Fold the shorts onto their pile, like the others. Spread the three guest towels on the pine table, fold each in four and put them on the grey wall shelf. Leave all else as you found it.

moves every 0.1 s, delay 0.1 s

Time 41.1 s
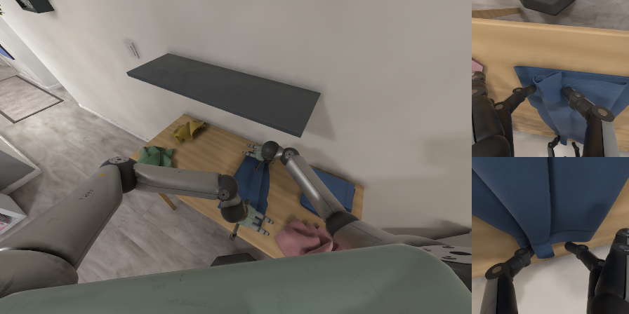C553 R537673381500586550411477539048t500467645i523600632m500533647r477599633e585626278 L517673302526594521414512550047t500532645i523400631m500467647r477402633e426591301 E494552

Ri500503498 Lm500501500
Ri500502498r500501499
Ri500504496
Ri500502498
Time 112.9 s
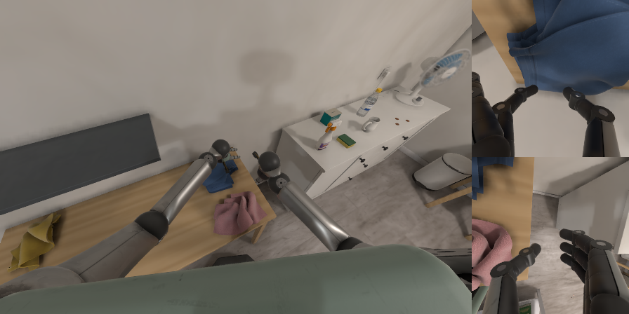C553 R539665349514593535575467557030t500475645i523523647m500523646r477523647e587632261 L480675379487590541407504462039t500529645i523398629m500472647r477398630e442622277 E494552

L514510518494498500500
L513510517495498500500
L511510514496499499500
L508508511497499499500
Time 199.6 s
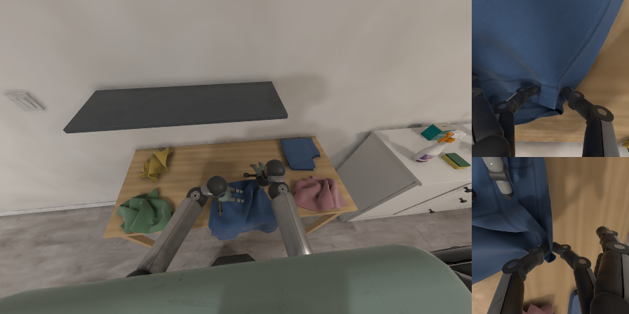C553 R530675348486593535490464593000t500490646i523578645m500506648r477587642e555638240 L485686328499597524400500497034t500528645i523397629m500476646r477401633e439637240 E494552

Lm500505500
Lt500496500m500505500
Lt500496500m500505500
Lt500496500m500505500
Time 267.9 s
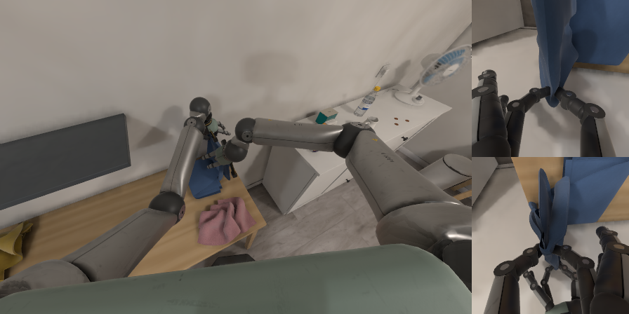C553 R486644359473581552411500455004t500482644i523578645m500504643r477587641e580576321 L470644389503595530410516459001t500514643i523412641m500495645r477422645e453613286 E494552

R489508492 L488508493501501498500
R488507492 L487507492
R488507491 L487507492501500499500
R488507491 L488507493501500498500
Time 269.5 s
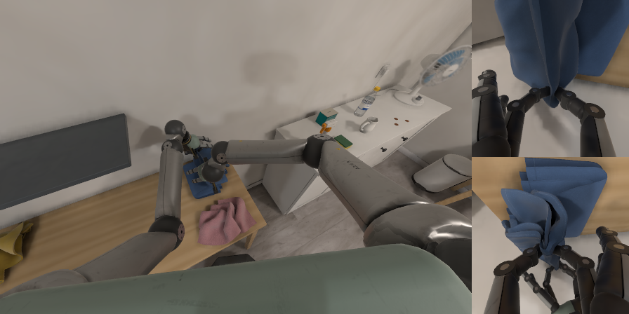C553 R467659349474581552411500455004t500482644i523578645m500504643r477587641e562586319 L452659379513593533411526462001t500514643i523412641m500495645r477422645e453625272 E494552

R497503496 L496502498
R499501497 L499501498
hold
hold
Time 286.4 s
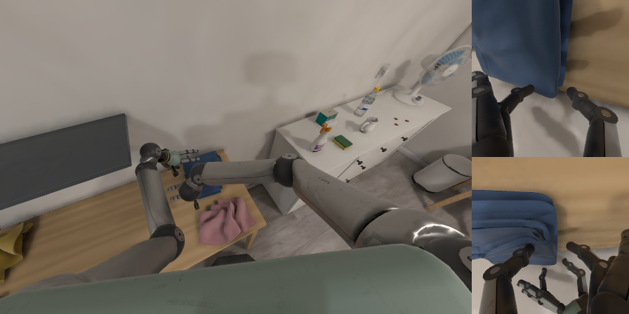C553 R447675338474582551411500454050t500465645i523602629m500533647r477599633e543598311 L431675368523590537413537466051t500535645i523402633m500467647r477398629e454628266 E494552

R506489498499500501500 L505491498501499502500
R509483497498500501500 L507487497502499503500i500496496
R512480496497499501500 L509484496502498505500i500496496
R516478495497499501500 L510482493502498506500
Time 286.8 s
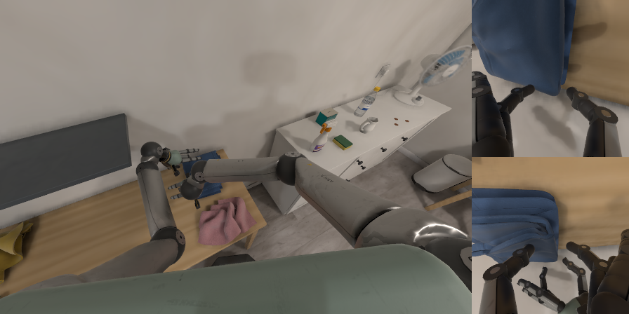C553 R449671337473583549411499454050t500465645i523602629m500533647r477599633e546597312 L433672368521590538413535465051t500535645i523401632m500467647r477398629e455629264 E494552

R519479494496499501500 L509484490502498505500i500496496
R521481492495500499500 L509486487501498504500
R523484490495500497500e509497503 L509488485500498504500
R525485489495500497500e509487509 L509489482499499504500
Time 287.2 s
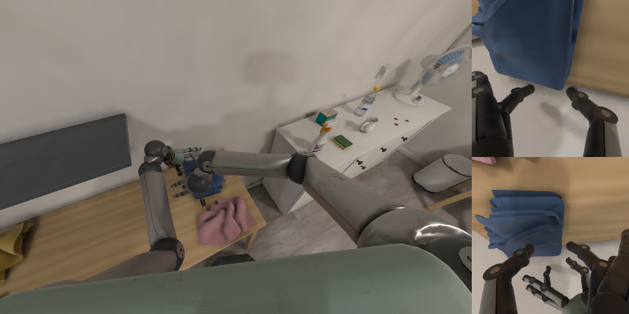C553 R457662335472585544412495453050t500465645i523603629m500533647r477599633e553598313 L436665364512590541411528463051t500535645i523402633m500467647r477398629e454632258 E494552

R527486488494500497500e511477514 L509490480499499504500i500496496
R529487487494500497500e513471516 L510490478499498504500
R530488486494500497500e514469515 L510491476499498504500
R530490486494500496500e515468514 L510492475498499504500
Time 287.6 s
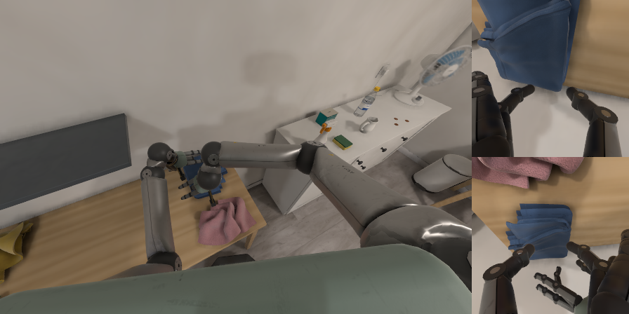C553 R469656330475590537412495453050t500465645i523603629m500533647r477599633e559589318 L440661356505592540411522460051t500535645i523402633m500467647r477398629e453635250 E494552

R529491486494500496500e515468512 L511493475498499504500i500494494
R528492487493500497500e516469509 L510493474499498504500
R527493487493500497500e516468508 L509494474499498503500i500496496
R525494488494500496500e511471506 L509494474497499502500i500496496
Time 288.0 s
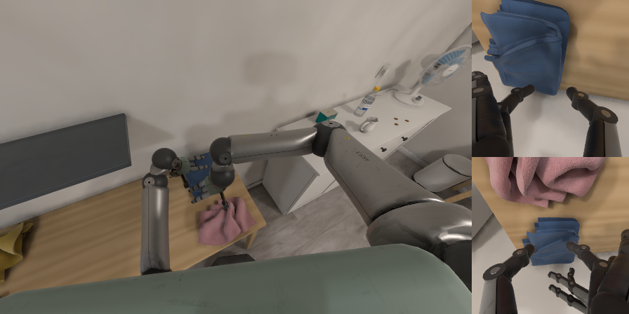C553 R482652324479594529412495453050t500465645i523603629m500533647r477599633e566576323 L444657345498592538411515458051t500535645i523401633m500467647r477398629e449637241 E494552

R523495488494500496500e510475504 L508493474496500501500
R522496489494500496500e509476503 L507494473496500500500i500496496
R521497489494500496500e509476503 L507494472495500499500
R521497489494500495500e506478502 L506494470495500499500
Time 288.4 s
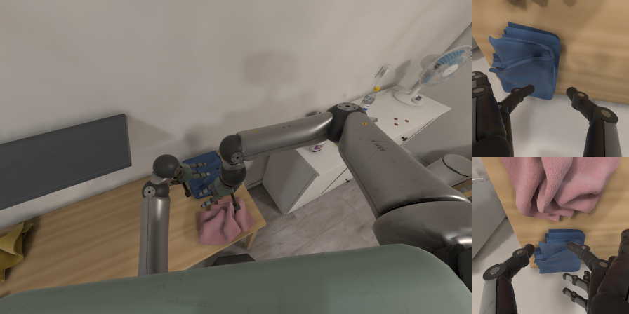C553 R492651319485597521411496454050t500465645i523603629m500533647r477599633e570564326 L448655334496594534411512456051t500535645i523402633m500467647r477398629e451638233 E494552

R521496489494500495500e506479501 L505495469495500499500
R519496489494500496500e506479500 L504495469495500500500i500496496
R518497490494501496500e505480500 L504495468495500500500
R516498490494500496500e504481500 L503496470496500500500e505498492
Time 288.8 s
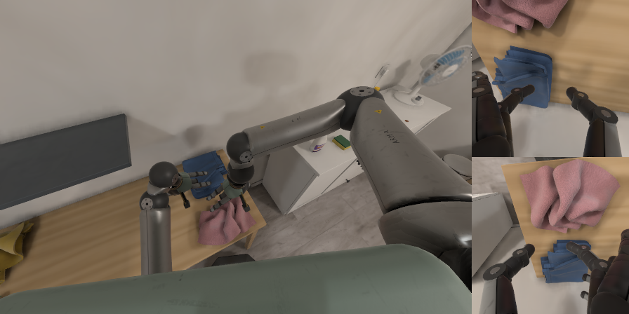C553 R501649315491599512411498454050t500465645i523603629m500533647r477599633e573554326 L450653321497596527411510456051t500535645i523402633m500467647r477398629e457638226 E494552

R514499492495500497500e502482499 L502497474496500500500e504500485
R510499494497500498500e502489499 L502498479497500499500i500496496e503498488
R507499496498500498500e502496500 L501498486e503498492
L500499493499500500500e502500498
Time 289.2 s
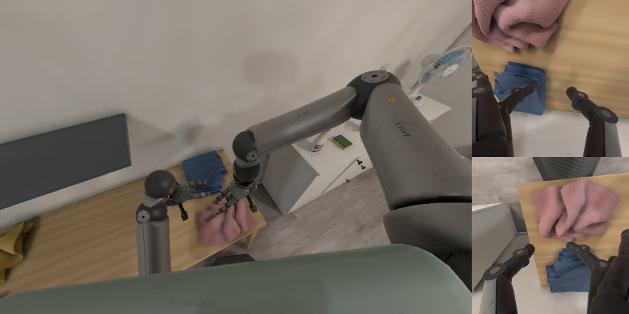C553 R508649312496600506411499455050t500465645i523603629m500533647r477599633e575547326 L451651309498598522411508455051t500535645i523402633m500467647r477398629e459637219 E494552

L500500497e501500501
Li500496496
hold
R500499498 L500499499
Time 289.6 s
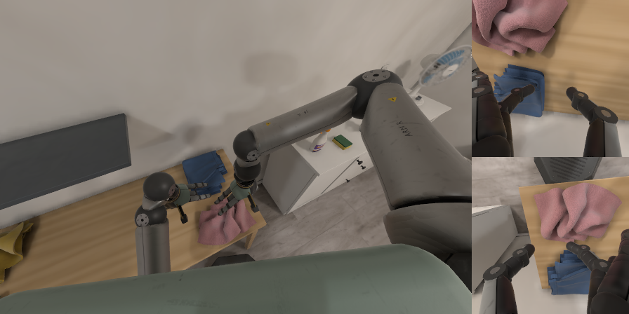C553 R509649312497600504411499455050t500465645i523603629m500533647r477599633e575547326 L452651308498598521411507455051t500535645i523402634m500467647r477398629e460637217 E494552

hold
hold
L499500499i500496496
hold
hold
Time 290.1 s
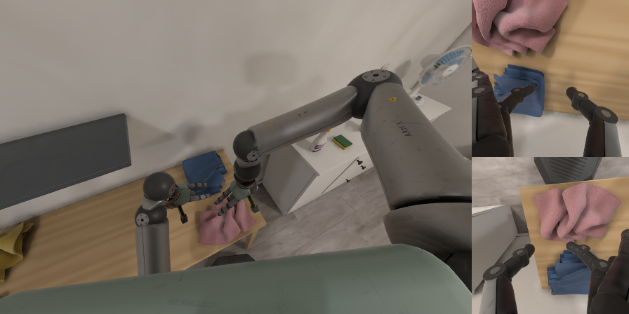C553 R509649312497600504411499455050t500465645i523603629m500533647r477599633e575547326 L451651308498598521411507455051t500535645i523403634m500467647r477398629e460637218 E494552

hold
Li500496497e496501501
Le489502501
L500499499
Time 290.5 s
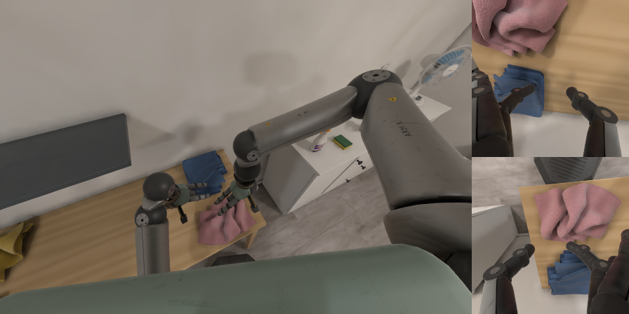C553 R509649312497600504411499455050t500465645i523603629m500533647r477599633e575547326 L451651308498598521411507455051t500535645i523402634m500467647r477398629e459637217 E494552

Li500496496
hold
Li500496497
Li500498498
Li500496496
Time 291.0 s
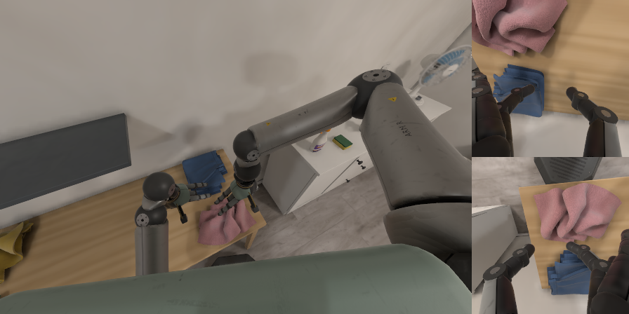C553 R509649312497600505411499455050t500465645i523603629m500533647r477599633e575547326 L451651308498598521411507455051t500535645i523401632m500467647r477398629e457637217 E494552

Li500498498
B495497506
B485491518
B472484532
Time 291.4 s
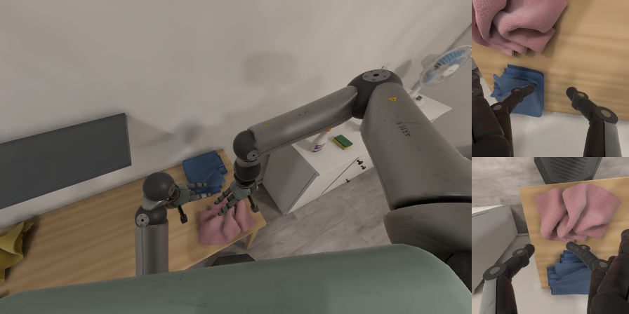C553 R509649311497600504411499455050t500465645i523603629m500533647r477599633e575547325 L452651307498598521411507455051t500535645i523397629m500467647r477398629e458637216 E494552

B462477545
B455472554
B451469559
B450469559
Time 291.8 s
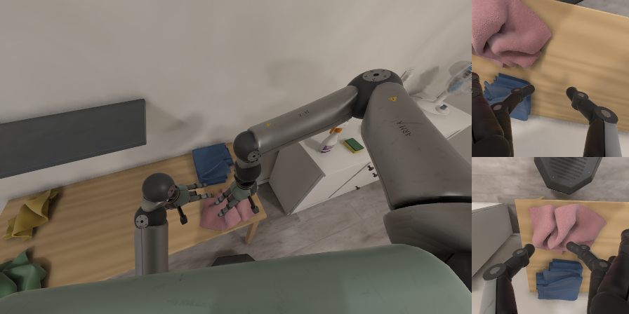C553 R509648311497600505411500454050t500465645i523603629m500533647r477599633e575546326 L452651307498598521411508455051t500535645i523397629m500467647r477398629e458637216 E494552

B454471556
B459474551
B468480540
B478487526
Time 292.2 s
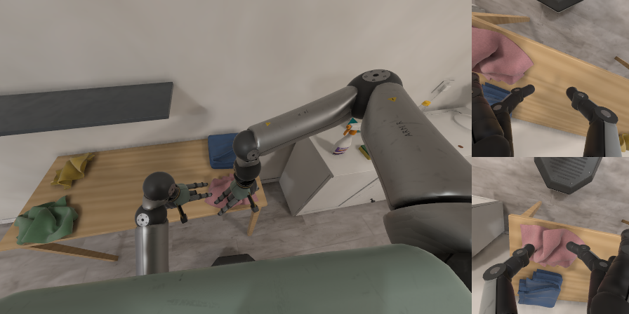C552 R508649312497600505411500455050t500465645i523603629m500533647r477599633e574547327 L451651308498598521411507455051t500535645i523397629m500467647r477398629e457637218 E494552

B490495512
hold
hold
hold
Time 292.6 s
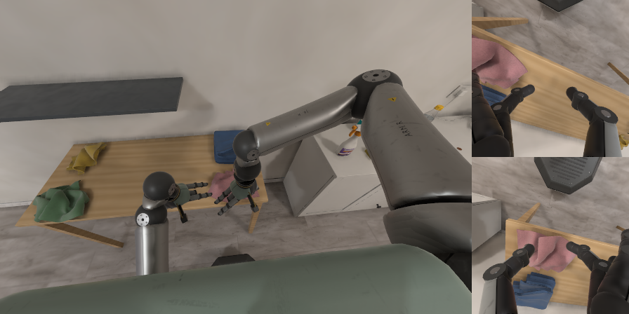C552 R508648313497600505411499455050t500465645i523603629m500533647r477599633e574547328 L451651309498598521411507455051t500535645i523397629m500467647r477398629e456637219 E494552

hold
hold
hold
hold
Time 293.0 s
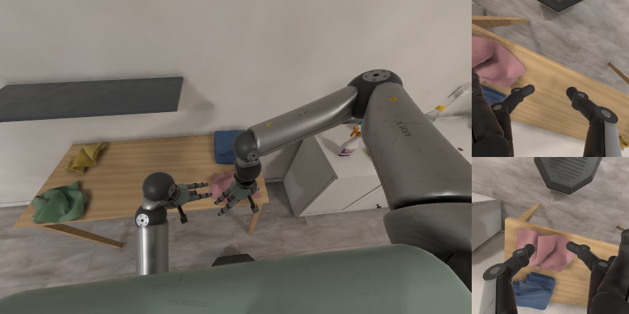C553 R509649311497600505411500455050t500465645i523603629m500533647r477599633e575547326 L451651307498598521411507455051t500535645i523397629m500467647r477398629e457637217 E494552

hold
hold
R503499500500502500500t500501500m500499500 L501500500t500499500m500501500
R506499501501505501500t500505500m500495500 L502500502t500495500m500505500
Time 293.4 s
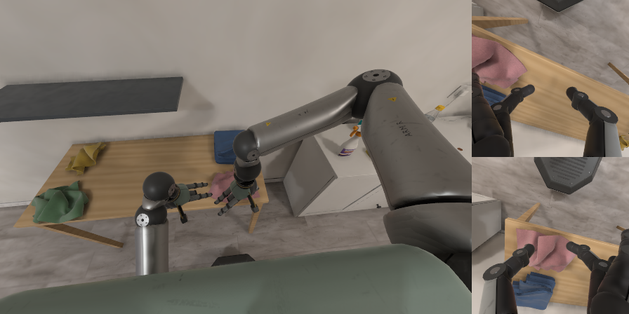C553 R509649312497600504411499455050t500465645i523603629m500533647r477599633e575547326 L451651308498598521411507455051t500535645i523397629m500467647r477398629e457637217 E494552

R509501503501509502500t500508500m500492500 L503501504501501500500t500492500m500508500
R511502504500512502500t500510500m500490500 L504502507t500489500m500506500
R514503506501514502500t500507499i500498502m500490498r500503497 L505504509501502500500t500493499i500502502m500510498r500502501
R515505507501516502500t500501500i500500501m500499500r500504496 L506505510502502499500t500499500i500500501m500501500r500499500
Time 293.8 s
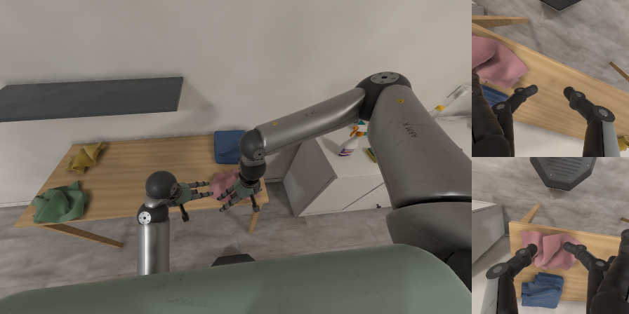C553 R512649313496600505406498466038t500471645i523603629m500527647r477599633e580548325 L453652310498598521410508456038t500529645i523397629m500473647r477398629e457637219 E494552

R514507508501517502500t500502500m500499500 L507506510t500498500m500503500
R513508508501516502500t500505499m500493499r500504497 L507507510501501500500t500494499i500501501m500507499r500499500
R512508508501516502500t500515495i500497503m500478492r500501499 L507508510502502500500t500484495i500503503m500522492r500504504
R511509509501516503500t500501500i500501499m500500501r500504496 L507509510502502499500t500499500i500499499m500500501r500500501
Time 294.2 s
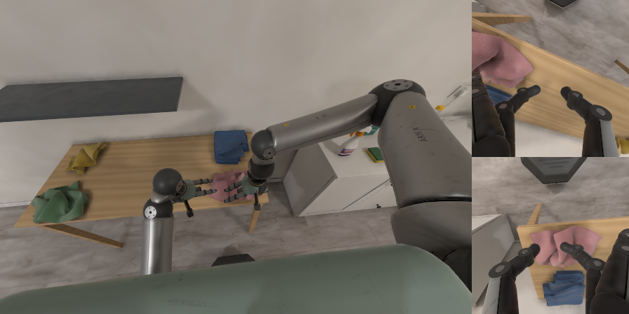C553 R518652317494600508401495490029t500475645i523601630m500522646r477599633e588551323 L455655315499597523410509458030t500525645i523398630m500478646r477397629e455638221 E494552

R511510509501516503500i500502498m500506502e514506494 L507510511501502499500m500494502
R511511509502517502500 L508510511501502499500i500498498
R509511509502517502500 L508510511502501499500
R508511509501516502500 L508510511502501500500
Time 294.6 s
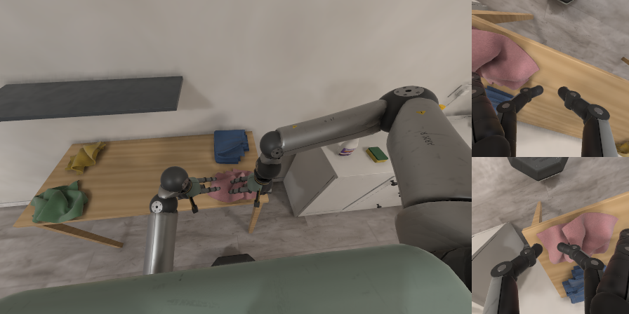C553 R523656322493599511402491516024t500478644i523602630m500520646r477602629e594553321 L459659320501597525408510461025t500522644i523398629m500480646r477398630e454638224 E494552

R506512509501516502500 L508512510501502500500
R505513510502516501500 L508513511501502499500
R505516510503516500500 L508514512502501498500
R505518511503516500500 L509515512502501499500
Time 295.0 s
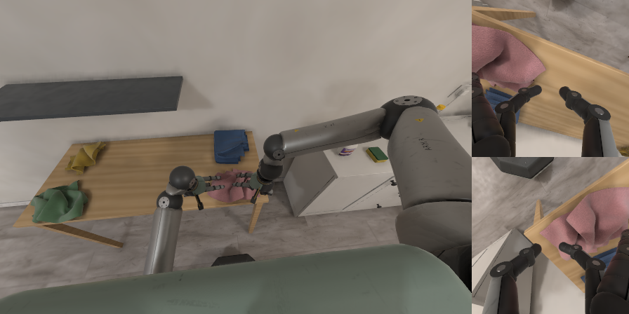C553 R526661326493599514408488537027t500476645i523603629m500521646r477603629e596558320 L462664325501596526408511463028t500524645i523397629m500478646r477398630e451638227 E494552

R504520511503517500500 L510517512501502499500
R503521511503516499500e490514502 L510518512501502499500
R502520510503514499500e487513502 L510517510501502499500
R501518509503513500500e490512501 L508515509501501499500
